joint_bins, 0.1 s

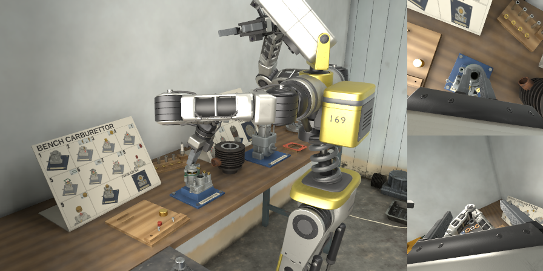R joints 82 10 -30 127 -112 72 44, 294 82 1421, 27 96 -7, 95 -27 -15, 110. L joints 92 43 -111 123 -126 73 95, 427 154 956, 42 5 -91, 11 -99 0, 20. Torso joints 480. Base. Camera -371 1106 1482, 58 -75 -33, -79 -61 -2

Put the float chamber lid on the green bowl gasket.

128 128 128 128 128 128 128 255 126 128 127 127 126 127 129 2 128 128 128 128
